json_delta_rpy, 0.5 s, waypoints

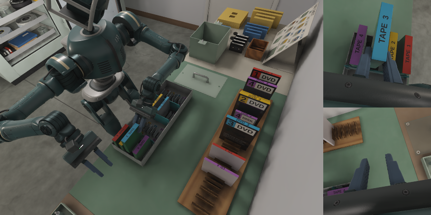R 482 -418 293, 71 0 -71, 0 -100 0, 31. L 409 -196 164, 3 -71 -71, -100 -3 0, 21. Base. Camera 795 -466 892, -39 47 -79, 82 57 -7

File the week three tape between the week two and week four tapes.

{"right": {"position": {"x": -0.7, "y": 0.7, "z": 0.1}, "rotation": {"roll": 0.0, "pitch": 0.0, "yaw": 0.6}}, "left": {"position": {"x": -2.9, "y": 4.1, "z": -20.0}, "rotation": {"roll": -0.4, "pitch": 0.0, "yaw": 0.1}, "grip": 0.00}}
